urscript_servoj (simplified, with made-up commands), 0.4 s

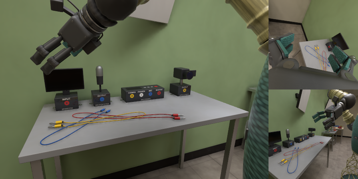R joints 142 6 66 118 69 63 91, 642 219 344, 83 17 -54, 37 -88 30, 112. Torso joints 547. Base. Camera 209 443 372, 58 -77 -26, -80 -60 0
servoj([2.4753, 0.1049, 1.1570, 2.0550, 1.1978, 1.0923, 1.5829])
rq_move(0)
set_torso([0.547])
set_base([0.000, 0.000, 0.0000])

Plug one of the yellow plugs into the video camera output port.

servoj([2.4471, 0.0880, 1.0680, 1.9472, 0.9458, 0.8063, 1.3065])
set_base([0.000, 0.000, -0.0003])
